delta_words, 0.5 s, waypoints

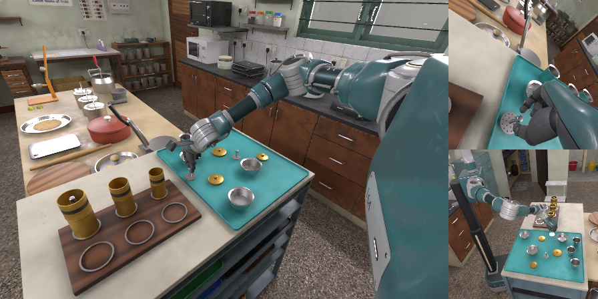R -106 506 624, 0 100 0, -49 0 87, 10, tips 15 29 125, 15 65 125, 7 44 74, -10 41 66, -22 39 60. Base. Camera 559, 3 56 83, 100 -5 0

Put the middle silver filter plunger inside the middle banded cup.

R right 1 tipaway 0 close 8t500506500i500496500m500500500r500500500l500500499 B500500500
